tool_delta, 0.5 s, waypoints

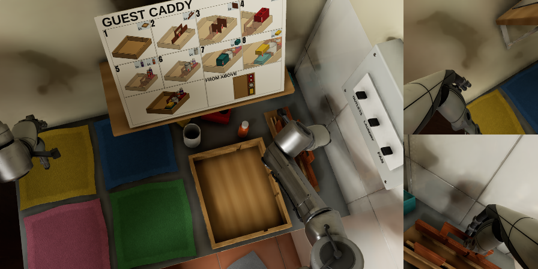R 344 1126 389, -3 99 10, 96 0 27, 6, tips 17 40 135, 25 62 135, 6 62 135, -11 61 132. L -429 983 324, 0 100 0, 32 0 -95, 104, tips 9 10 133, 25 -112 135, 6 -113 135, -11 -113 131. Base. Camera 2083, 1 94 34, 100 -1 0

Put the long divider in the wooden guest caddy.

R500500500500500500494t502517494i499491498m500495499r500499499 L500500500500500500500
